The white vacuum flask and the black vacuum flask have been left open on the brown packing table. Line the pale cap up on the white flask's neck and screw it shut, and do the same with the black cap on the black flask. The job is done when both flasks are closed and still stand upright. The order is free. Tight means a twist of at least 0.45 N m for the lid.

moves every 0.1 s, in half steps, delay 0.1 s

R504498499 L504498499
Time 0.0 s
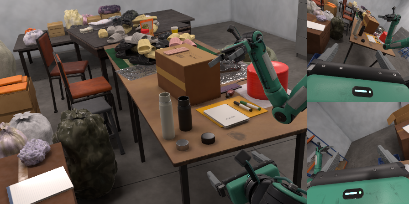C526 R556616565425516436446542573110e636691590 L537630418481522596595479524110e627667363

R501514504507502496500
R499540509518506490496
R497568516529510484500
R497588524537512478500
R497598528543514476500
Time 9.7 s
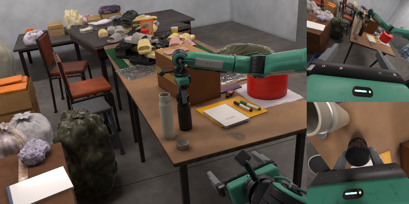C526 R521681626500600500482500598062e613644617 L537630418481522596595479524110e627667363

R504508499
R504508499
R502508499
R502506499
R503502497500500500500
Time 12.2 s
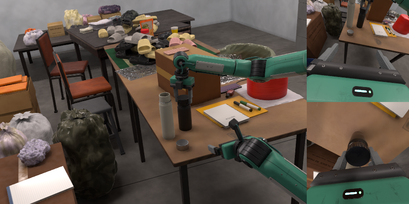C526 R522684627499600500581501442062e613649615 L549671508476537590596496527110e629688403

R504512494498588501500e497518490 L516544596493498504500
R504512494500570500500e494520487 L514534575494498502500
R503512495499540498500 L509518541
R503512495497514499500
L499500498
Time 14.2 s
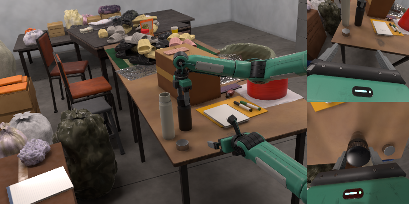C526 R522684626500600500538500407062e613650614 L551681528475541588596500528110e605655394

R513422475500422500500e510414539 L504496507503500501500
R517446463500406500500e518418536 L503498510503500501500
R521472453500400500500e518448524 L500500513503500501500
R521488447498398501500 L499502517504500501500
R520496445497396499500 L498502520505500503500
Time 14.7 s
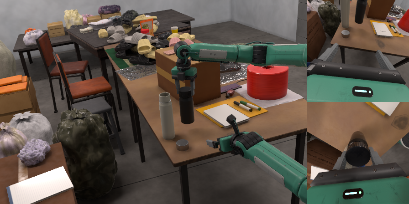C526 R525670617500600500593500462062e617633622 L551681531475539589596500528110e604655396

R520496445500396500500 L499502521505500503500
R520496445500398500500 L499502521507500502500
R521494443500398500500 L497502524507500502500
R521494441498396501500 L497502524505500503500
R523496440498396501500 L497502524505500503500
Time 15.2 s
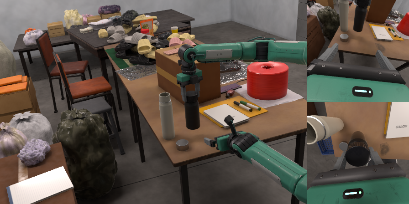C526 R530670602500600500582500557062e620628625 L549682537474533591596500527110e605659403

R522496438500398500500e497512497 L498502526507500502500
R523496436500398500500e494520494 L498502526507498502500
R525496433500398500500 L498502526505498503500
R524496431500398500500 L497502524505500503500
R525496429498396501500 L499504523506500500500e507514534
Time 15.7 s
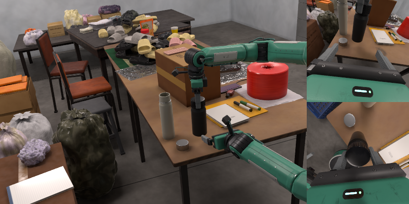C526 R536670585500600501498499600062e619629624 L548684545473528592596500528110e607662411

R525494427498396501500 L496502520506500500500e506510532
R524494425500398500500 L498500520505500503500e510516532
R526496424500398500500 L500502519505500503500
R525496422500398500500e473520481 L499500517
R524494425500400500500e469510481 L501498515503498501500
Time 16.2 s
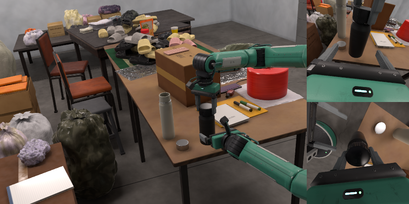C526 R542670565499600500415499553062e615634621 L546685551474523594596500527110e609667418

R523496427499404498500e469512481 L499500511503500501500
R520496439499420498500e472504484 L501500508503500501500
R516496453500438500500e477500487 L502498506
R512496471500462500500
R506496487500484500500
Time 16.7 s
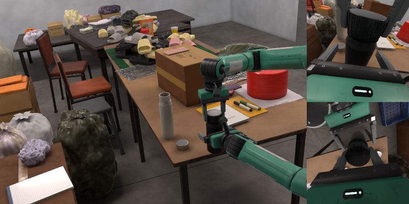C526 R547670549500600500402500481062e607636616 L546685554473521594596500527110e611669423

hold
R502496499
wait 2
L504496499
L506494498
L505494496
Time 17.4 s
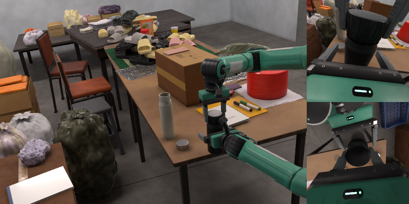C526 R547670548500600500403500478062e606636616 L546685554473521594596500528110e611669423

hold
hold
hold
L504496507500500500474
L504496511500500500460
L503496510500500500460
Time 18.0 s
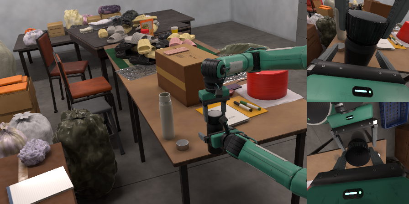C526 R547670548500600500402500478062e606636616 L546685554473521594596500527109e611668423

L503498501500500500480
hold
L504496499
L504496501501500502460
L504496501501500502460
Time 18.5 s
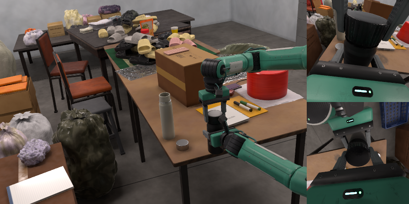C526 R547670548500600500402500478062e606636616 L546685555473521594596500528067e611668424

R501496497498500501500 L504496499500500500490
L504496499500500500490
L504496499500500500490
hold
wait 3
R501496497501528502500
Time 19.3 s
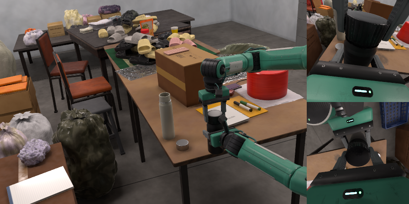C526 R547670548500600500402500478062e606636616 L546685555473521594596500528066e611668424

R501496497501556502500
R499496498498574501500
R500496500498586501500
R500496500499590503500e501488504 L504498501501500502500
R500496500501592502500
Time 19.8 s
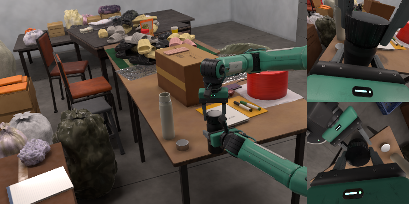C526 R547670548501600500404501529062e606637615 L546685555473521594596499527066e611668425

R500496500501592502500
R500496500501590502500
R500496500499590503500
R500496500501586502500
R502496499501574502500
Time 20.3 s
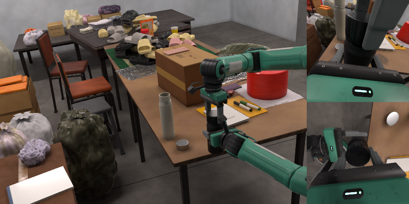C526 R547670549501600500460500592062e607637616 L545685555473521594596500527066e611669425

R500496500501560502500
R500496500501540502500 L503496497
R500496500501522502500
R500496500501512502500
hold
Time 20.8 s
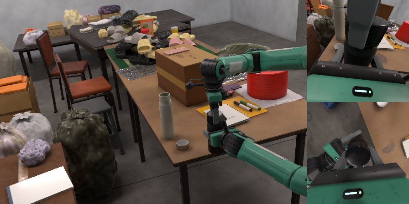C526 R547670549501600500503500600062e607637616 L546685555475521594597499526065e612669425

hold
L504496499500500500500
hold
hold
hold
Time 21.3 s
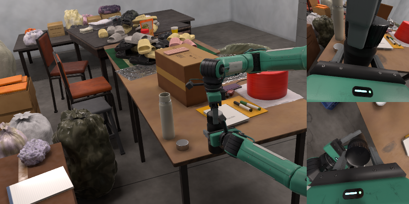C526 R547670549501600500505500600062e606637616 L546685555476521595597499524065e612669426

L501498497501498502540
L501498497501498502540
L503498497500496500540
R502496499 L501498496500498500521
hold
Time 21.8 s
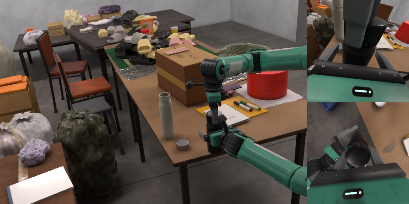C526 R546670549500600500507500600062e607637616 L546685555475521595597499525110e612669425

hold
L504498499
hold
hold
R495496525 L504494486498496501500
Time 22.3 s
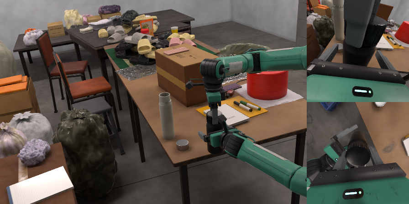C526 R546670549500600500506500600062e607637616 L546685555476521595597499525110e612669425

R488496552 L506492473496494501500
R482496575 L509490455492498501500
R477496590 L514488441489500497500
R472496602 L518486431486500496500
R471496610 L518484427484500497500
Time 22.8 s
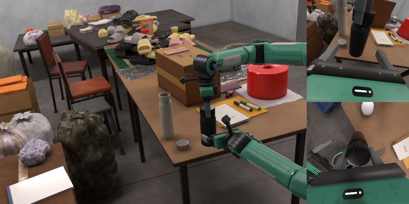C526 R541670567500600499506501600062e614630622 L548683545473528592596500528110e606661413

R467496614 L517484429486500496500
R467496614 L518486438488500495500
R467496614 L516490453491502497500
R467494614 L513492468493502498500
R466496616 L508496485
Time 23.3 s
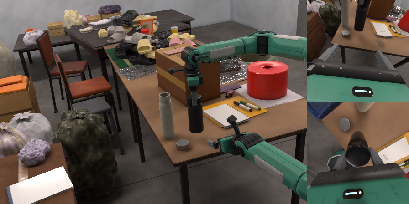C526 R531670599500600499506501600062e620620626 L552681528474539588596500528110e602649395

R467500612
R471514598 L504496499
R477532579 L504496499
R488548546
R498556513
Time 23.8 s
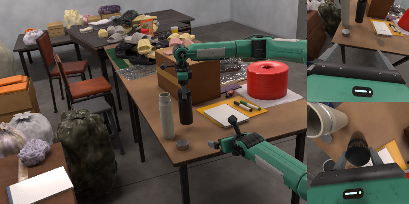C526 R523676626500600499506501600062e617624624 L552681527475540588596500528110e602648393

R503546497
R503528495
R503510497
R503502497
hold
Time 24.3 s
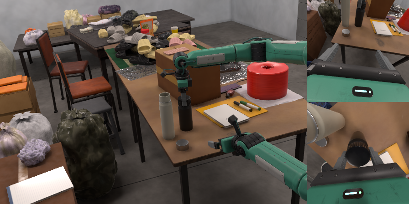C526 R523685626500600500506500600062e616627623 L552680527475540588596500527110e602648393

hold
hold
R503502497500500500525
hold
hold
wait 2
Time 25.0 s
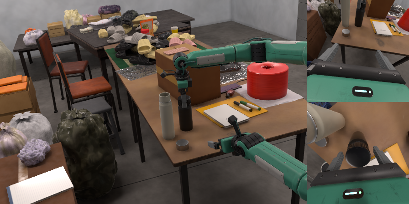C526 R522685626500600500506500600087e616628623 L552681527475540588596500527110e602648393

hold
R502496499
hold
hold
hold
R504466499
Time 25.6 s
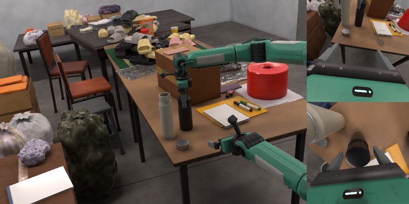C526 R522685626500600500506500600087e616628623 L552681527475540588596500527110e602648393

R503438495501500502500
R503432470504500511500
R503448438507500523500
R503478413511500534500
R501508394513500540503
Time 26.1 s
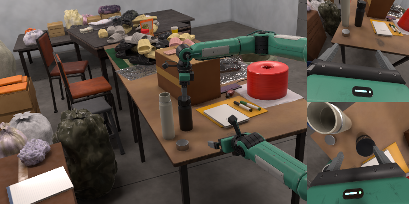C526 R522672617488599504507496600087e620620626 L552681527475540588596500527110e602648393

R500524384512500542500
R500528382512500542500
R500538389510500539500
R497552400508500531500
R489572428
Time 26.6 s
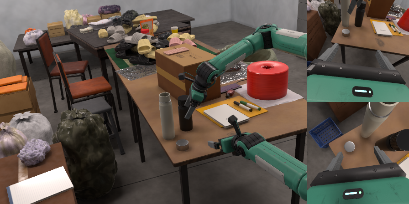C526 R522681588453587516510487599090e625613628 L552680527475540588596500527110e602648393

R485586459497498499500
R487578485495498491500
R491558497497500490500
R498530501498500492500
hold
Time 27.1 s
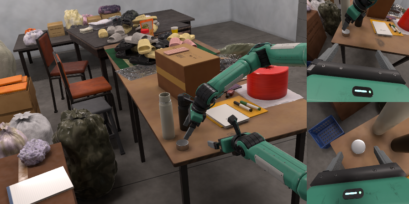C526 R518701580455588515509488599090e619633623 L552681527475540588596500527110e602648393

hold
hold
R498506501499500490500
R493516504495500478497
R489524504491500471500
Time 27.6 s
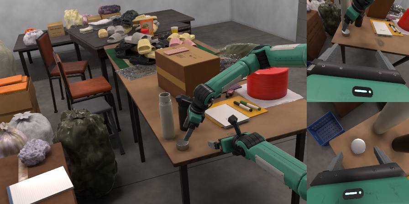C526 R517702581461591513508489599089e618635622 L552680527475540588596500527110e602648393

R489530506488500464497
R489534506487500460500
R487536504487500460491
R492542502490500470500
R496548501494500483495
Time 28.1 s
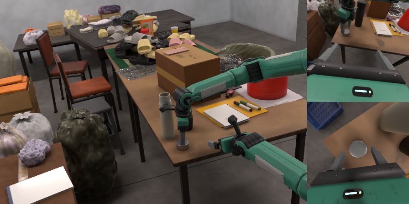C526 R514712582494600501506499600075e606647612 L552681527475540588596500527110e602648393

R500542500498500492500
R502530499501500497494
R502514499
R502502499501500502493
hold
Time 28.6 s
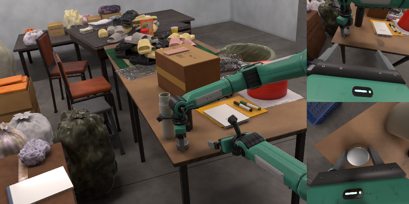C526 R513721582500600500506500600057e602652606 L552681527475540588596500527110e602648393

R502496499500502500490
R502496499500502500490
R502496499500500500490
hold
hold
R504498499
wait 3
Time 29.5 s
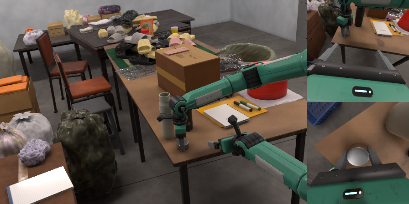C526 R514721583500600500507500600057e603652606 L552681527475540588596500527110e602648393

R500466500504500507500
R498434501507500515500
R497406503508500518500
R497390505508500518500
R496378508508500518500
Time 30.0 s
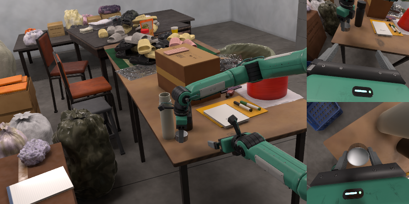C526 R513706583489599505507495600057e605646611 L552680527475540588596500527110e602648393

R496376508510500518500
R495376510510500518500
R495378512508500518500
R495382516507500517500
R492392521507500515500
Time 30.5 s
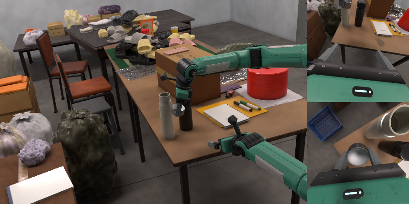C526 R511673586472595513508489599057e609633618 L552681527475540588596500527110e602648393

R490418528505500509500
R491448530504500505500
R496474520
R500490506501500502500
hold
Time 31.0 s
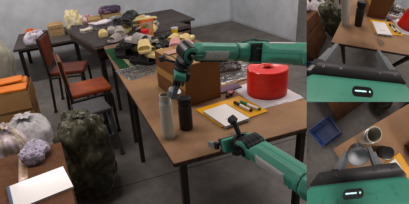C526 R508657593466593516509486599057e610628620 L552681527475540588596500527110e602648393

hold
R494498519499500496500
R483498539496500493500
R474500555494500489500
R472504562496500489500
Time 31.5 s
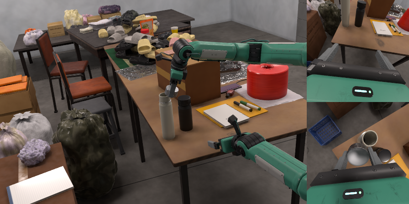C526 R505657598470594514508488599057e609628619 L552681527475540588596500527110e602648393

R474510550497500490500
R485514537498500492500
R494508519
hold
hold
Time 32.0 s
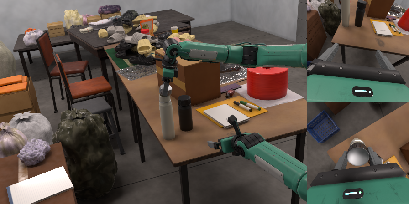C526 R500660609477597511507490599057e603630615 L552681527475540588596500527110e602648393

hold
hold
R502502499
R502506499
R502506499
R500502500
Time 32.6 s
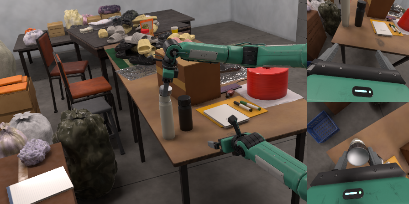C526 R500661609477597511507490599057e603631615 L552681527475540588596500527110e602648393

R496500501
R496498501
R496498501499502498500
R498498501499502496500
R498500501495500491500
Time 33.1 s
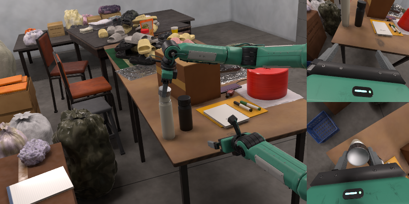C526 R499662610477597511508491599057e601631614 L552681527475540588596500527110e602648393

R500502500494500487500
R502504499493500483500
R504506499493500483500
R504506499493500483500
R504506499493500485500
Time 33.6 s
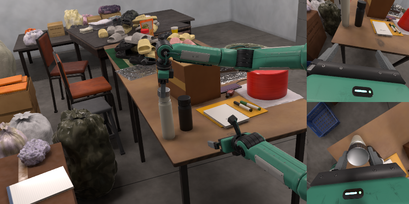C526 R498664610490599505507496600057e594632608 L552681527475540588596500527110e602648393

R504506499496500489500
R505508496498500492500
R504506499
R504508499
R504508499500500500500
